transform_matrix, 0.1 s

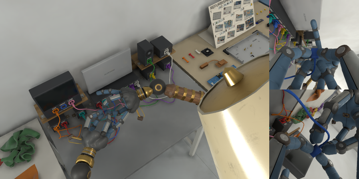R 692 67 229, 25 94 -21, 6 20 98, 14, tips 0 -16 161, 116 0 177, 0 18 164, -116 0 177. L 670 82 230, 66 -75 -2, 53 44 73, 25, tips 0 23 178, 22 0 179, 0 -22 179, -22 0 179. Base. Camera 86 239 1184, 52 -30 -80, -56 -83 -5
right matrix: -0.967 0.064 0.248 0.692 0.256 0.204 0.945 0.067 0.010 0.977 -0.214 0.229; gripper: 0.014; thumb: 0.000 -0.016 0.161; index: 0.116 0.000 0.177; middle: 0.000 0.018 0.164; ring: -0.116 0.000 0.177
left matrix: 0.536 0.526 0.661 0.670 0.489 0.445 -0.751 0.082 -0.688 0.725 -0.018 0.230; gripper: 0.025; thumb: 0.000 0.023 0.178; index: 0.022 0.000 0.179; middle: 0.000 -0.022 0.179; ring: -0.022 0.000 0.179
base: 0.000 0.000 0.000

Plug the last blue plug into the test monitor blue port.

right gripper: 0.000; thumb: 0.000 -0.004 0.151; middle: 0.001 0.002 0.153
left thumb: 0.000 0.023 0.179
